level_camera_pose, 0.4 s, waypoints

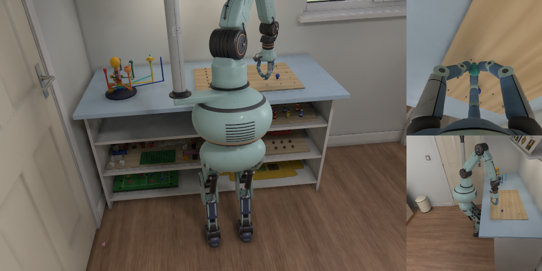R 305 691 1642, 0 100 0, -16 0 99, 16, tips 0 -15 146, 13 9 146, -15 8 146. Base. Camera 1536, -3 54 84, 100 5 0
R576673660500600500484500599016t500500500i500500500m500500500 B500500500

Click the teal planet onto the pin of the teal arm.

R539663669500600500483500599002t500522488i477483482m526487482
